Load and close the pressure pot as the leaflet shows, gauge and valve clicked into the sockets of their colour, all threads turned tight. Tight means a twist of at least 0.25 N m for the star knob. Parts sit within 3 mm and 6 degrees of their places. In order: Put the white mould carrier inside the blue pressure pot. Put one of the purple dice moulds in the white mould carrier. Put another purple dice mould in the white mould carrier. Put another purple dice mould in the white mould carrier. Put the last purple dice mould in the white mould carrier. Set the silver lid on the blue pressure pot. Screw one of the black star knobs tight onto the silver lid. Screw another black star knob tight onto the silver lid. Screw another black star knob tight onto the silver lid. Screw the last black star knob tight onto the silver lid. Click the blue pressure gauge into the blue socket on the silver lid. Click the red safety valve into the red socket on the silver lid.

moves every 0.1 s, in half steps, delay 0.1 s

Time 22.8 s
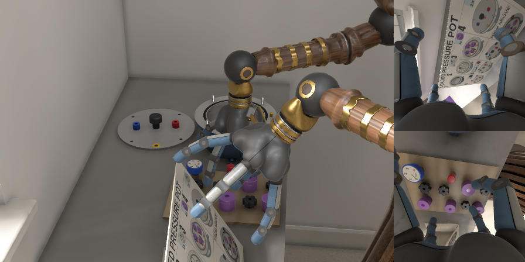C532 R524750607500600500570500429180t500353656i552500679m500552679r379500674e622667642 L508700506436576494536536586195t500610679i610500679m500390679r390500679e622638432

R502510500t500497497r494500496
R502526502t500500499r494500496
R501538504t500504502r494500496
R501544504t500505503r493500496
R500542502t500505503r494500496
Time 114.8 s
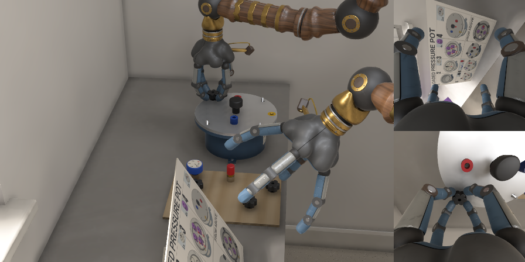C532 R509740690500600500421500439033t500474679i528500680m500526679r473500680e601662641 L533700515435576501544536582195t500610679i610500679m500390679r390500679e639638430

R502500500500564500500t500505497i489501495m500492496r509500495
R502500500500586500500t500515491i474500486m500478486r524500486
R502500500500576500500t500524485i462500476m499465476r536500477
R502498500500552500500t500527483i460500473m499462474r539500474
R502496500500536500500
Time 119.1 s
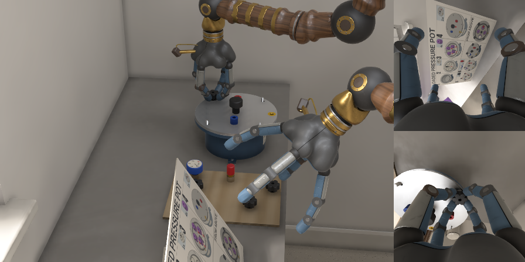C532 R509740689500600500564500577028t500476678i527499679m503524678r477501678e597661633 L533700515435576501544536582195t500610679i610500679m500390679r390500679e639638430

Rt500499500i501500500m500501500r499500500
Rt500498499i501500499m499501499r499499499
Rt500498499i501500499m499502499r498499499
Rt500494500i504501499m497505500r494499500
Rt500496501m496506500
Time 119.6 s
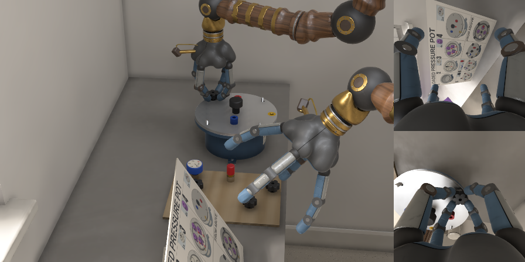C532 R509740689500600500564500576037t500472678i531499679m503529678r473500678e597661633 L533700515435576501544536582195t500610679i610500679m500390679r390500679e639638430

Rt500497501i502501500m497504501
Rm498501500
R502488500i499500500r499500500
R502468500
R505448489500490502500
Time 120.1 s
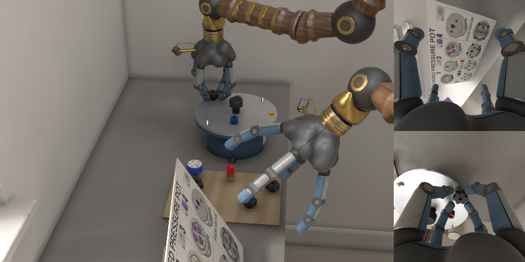C532 R509739689500600500565500576044t500469679i532500679m500532679r469500679e597661633 L533700515435576501544536582195t500610679i610500679m500390679r390500679e639638430

R508432469500476502500
R513436448505462507500
R516458433512452519500
R519476427518448528500
R521486427520448532500
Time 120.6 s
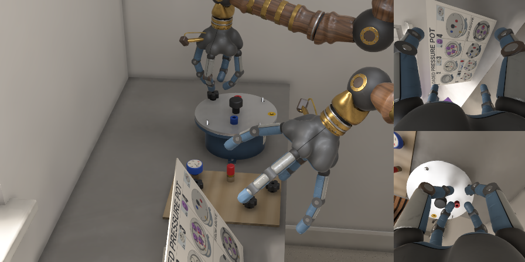C532 R511725677489599506538499592044t500469679i532500679m500532679r469500678e610666630 L533700515436576501544536582195t500610679i610500679m500390679r390500679e639638430

R519494433521452536500
R518502439523456537500
R517504443523458537500e632498505
R519508429527452537500e627490498
R522516406533440536500
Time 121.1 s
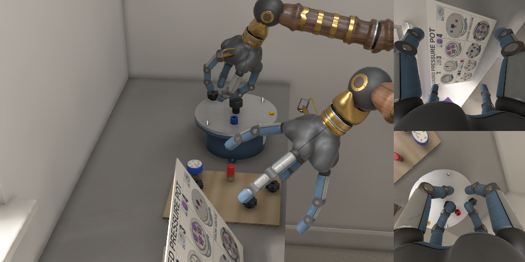C532 R515723660453587515498483598044t500469679i532500679m500532679r469500678e647669631 L533700515435576501544536582195t500610679i610500679m500390679r390500679e638638430

R524524390536430526500
R526528390536428509500
R524532392534428498500
R522536392533430490500
R519540395529430474500
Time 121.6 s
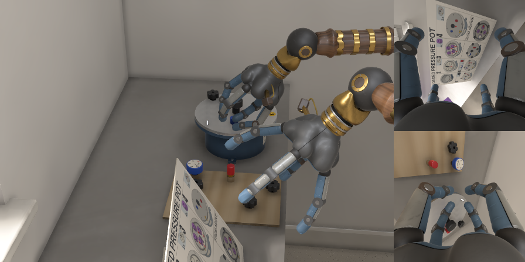C532 R521731628438578502440451563044t500469679i532500679m500532679r469500679e668665638 L533700515435576501544536582195t500610679i610500679m500390679r390500679e638638430

R515544399526430454500
R512544404525432442500
R510542410522436439500
R511538412521438441500
R513534416516440452500
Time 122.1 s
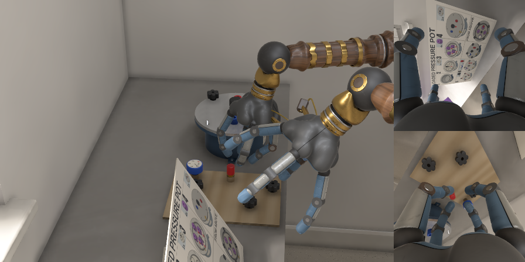C532 R526743604478597496403478507044t500469679i532500679m500532679r469500679e646669633 L533700515435576501544536582195t500610679i610500679m500390679r390500679e638638430

R514530420510442466500
R512528438506454481500
R509528462501472494500
R506520485500486498500
hold
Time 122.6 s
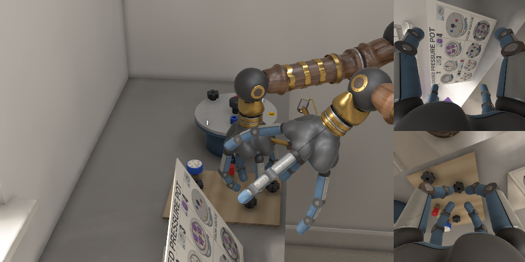C532 R530753587500600501407500464044t500469679i532500679m500532679r469500679e627669622 L533700515435576501544536582195t500610679i610500679m500390679r390500679e638638430

hold
R500500502
hold
R502510502
R506526503
R507538505
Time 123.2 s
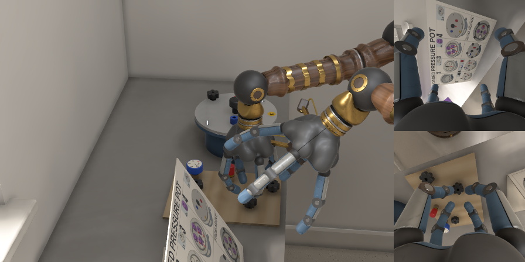C532 R530755587500600500407500464044t500469679i532500679m500532679r469500679e627669622 L533700515435576501544536582195t500610679i610500679m500390679r390500679e638638430

R507544505498500502500
R504538503
R502530504
R500518502
R502506502
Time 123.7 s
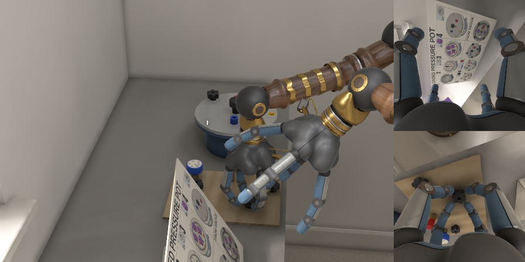C532 R530764588500600500407500464044t500469679i532500679m500532679r469500679e626669621 L533700515435576501544536582195t500610679i610500679m500390679r390500679e638638430

hold
hold
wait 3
R501500504
hold
hold
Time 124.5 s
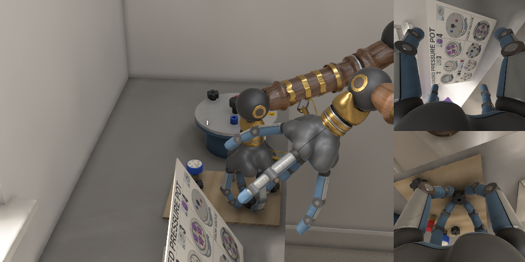C532 R530765588499600500407499464044t500469679i532500679m500532679r469500679e626669621 L533700515435576501544536582195t500610679i610500679m500390679r390500679e638638430

Rt500501500i499500500
Rt500505500i495500500m500496500r504500500
hold
Rt500505500i495500500m500496500r504500500
Rt500505500i495500500m500495500r504500500
Rt500505500i499500500r500500501
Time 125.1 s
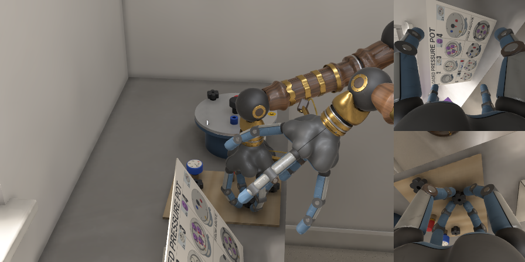C532 R530765588499600500407499464033t500475679i527500679m500527679r472500679e626669621 L533700515435576501544536582195t500610679i610500679m500390679r390500679e638638430

Rt500499500m500495500
Ri501499499m500498500r500500499
Rt500506497i491499496m500494497r509500496
Rt500512495i483500493m500487493r516500493
Rt500516492i477500489m500480489r522500489
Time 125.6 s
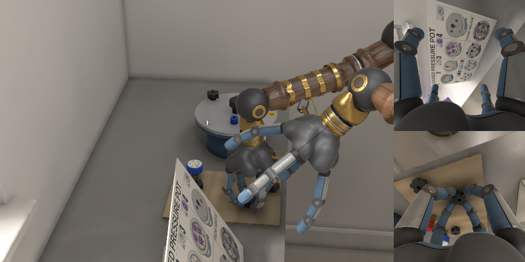C532 R530765588499600500407499464028t500476679i526500679m500524678r473500679e626669621 L533700515435576501544536582195t500610679i610500679m500390679r390500679e638638430

R502482504500498500500
R503460506500494500500t500514493
R505444526500472500500
R511436553500444500500
R515444569500428498500
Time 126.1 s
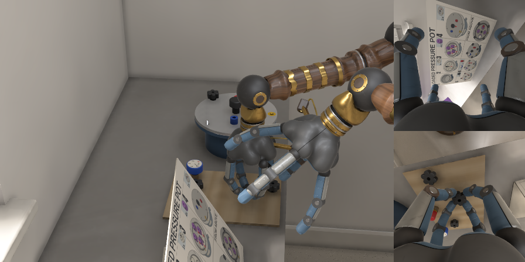C532 R531756592499600500413499450026t500477678i525501679m500523678r474500679e629669623 L533700515435576501544536582195t500610679i610500679m500390679r390500679e638638430

R516460573500424498500
R514468575500422500500
R514470575502422500500
R516470573502424500500
R515470571500424500500
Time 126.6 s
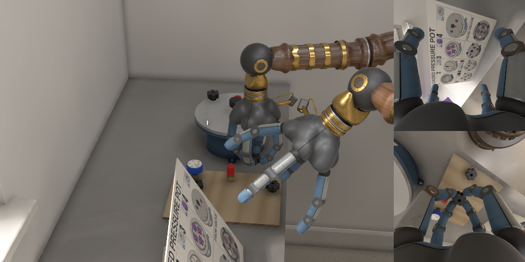C532 R535745611500600499469499405026t500477678i525501679m500523678r474500679e637670629 L533700515435576501544536582195t500610679i610500679m500390679r390500679e638638430

R517470572500422500500
R516472573502422500500
R516472573502422500500
R516470573502424500500
R516470573500424500500e508498517
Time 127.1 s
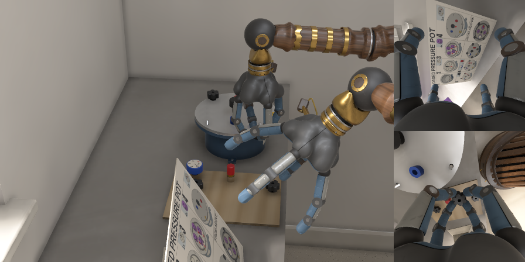C532 R538737631500600500541499409026t500477678i525501679m500523678r474500679e642670632 L533700515435576501544536582195t500610679i610500679m500390679r390500679e638638430

R515472571500424500500
R514480563502430500500
R510496547502450500500
R508506527500472500500r521501490
R503506510500488500500
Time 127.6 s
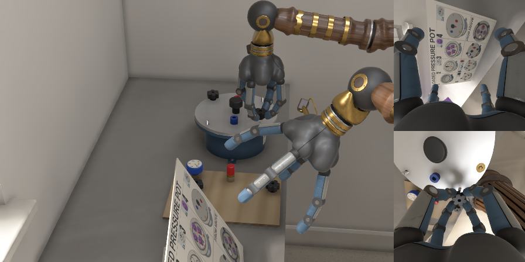C532 R541733647501600500585499447026t500477678i525501679m500523678r474500679e644669636 L533700515435576501544536582195t500610679i610500679m500390679r390500679e638638430

hold
hold
R502498502
hold
R502500502
R502506500
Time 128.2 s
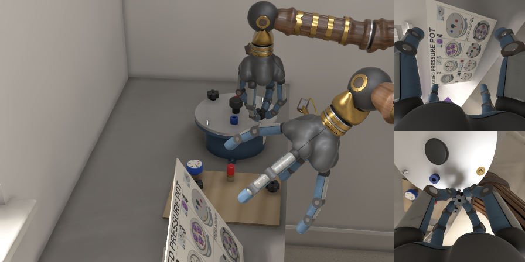C532 R541733648501600500587499450026t500477678i525501679m500524678r474501679e645669636 L533700515435576501544536582195t500610679i610500679m500390679r390500679e638638430

R502510500
R502510502
R504510501500500502500
R504510501
R502510500
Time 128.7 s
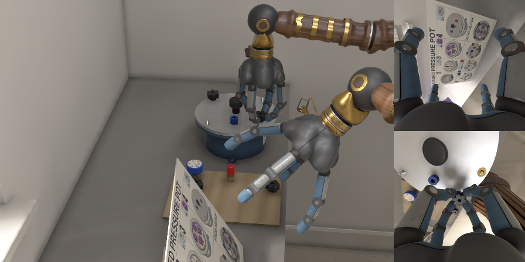C532 R542736648500600500587500450026t500477678i525501679m500524678r474501679e645669636 L533700515435576501544536582195t500610679i610500679m500390679r390500679e638638430

R502510500
R502512500
R500498500
Ri478500488m500483491r520501489
hold
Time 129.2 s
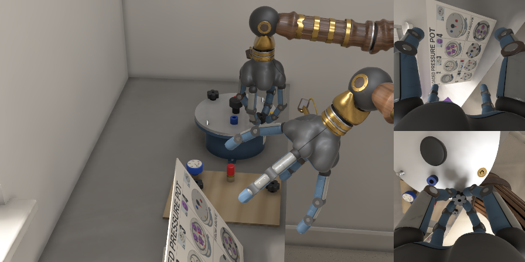C532 R542737648500600500587500450026t500477678i525500679m500523678r474501679e645669636 L533700515435576501544536582195t500610679i610500679m500390679r390500679e638638430

R502500502
R504500501m500481490
hold
hold
R502502500
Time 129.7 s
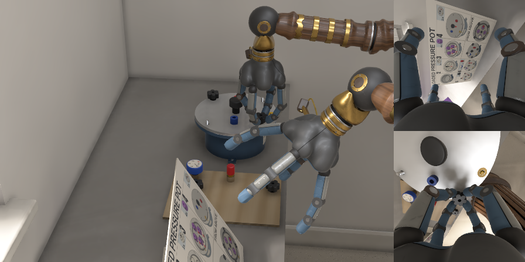C532 R542737648500600500587500450026t500478678i525501679m500524678r474501678e646669637 L533700515435576501544536582195t500610679i610500679m500390679r390500679e638638430

R502504500
hold
R502504502
hold
R502502500
R502500502
R504500501
R504498499
R502498498
R500502498
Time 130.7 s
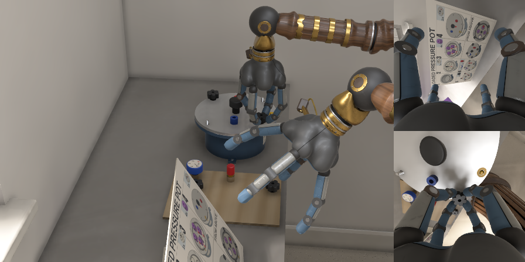C532 R542737648500600500587500450026t500478678i525501679m500524678r474501678e646669637 L533700515435576501544536582195t500610679i610500679m500390679r390500679e638638430

R500504500
R500506500i477500488m500482491
hold
R500502502
R498502502
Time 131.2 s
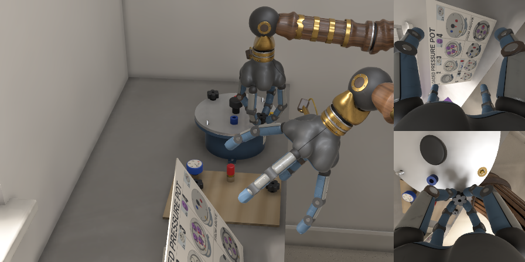C532 R542737647500600500587500450026t500478678i525501679m500524678r474501678e645669637 L533700515435576501544536582195t500610679i610500679m500390679r390500679e638638430

R496502502
R499500504
R504496503m500481490
R506498501
R504502501
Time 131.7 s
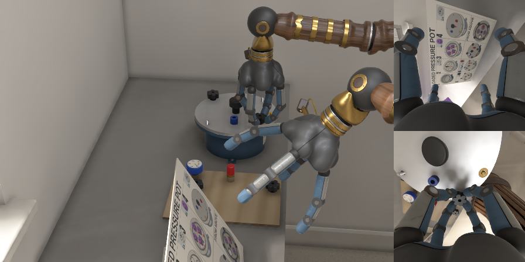C532 R541737648500600500587500450026t500478678i525501679m500524678r474501678e645669636 L533700515435576501544536582195t500610679i610500679m500390679r390500679e638638430

R502506502
R502508502
hold
R502502502
R502502502
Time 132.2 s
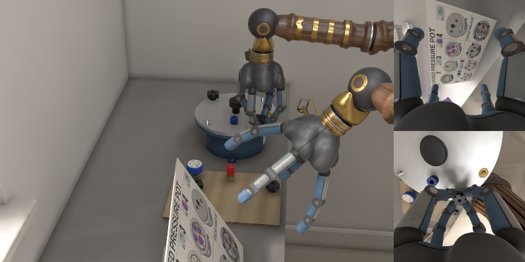C532 R541738648500600500587500450026t500478678i525501679m500524678r474501678e645669636 L533700515435576501544536582195t500610679i610500679m500390679r390500679e638638430

R502504502
R502504500
R502506500
R502506502
R502504502
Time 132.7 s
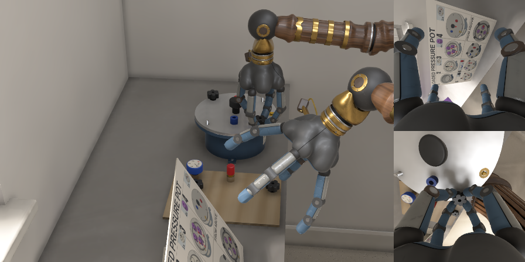C532 R541739648500600500587500450026t500478678i525501679m500524678r474501678e645669636 L533700515435576501544536582195t500610679i610500679m500390679r390500679e638638430

R502506502
hold
R502508502i477500487m500483491r520502489
R502506502500500498500
hold
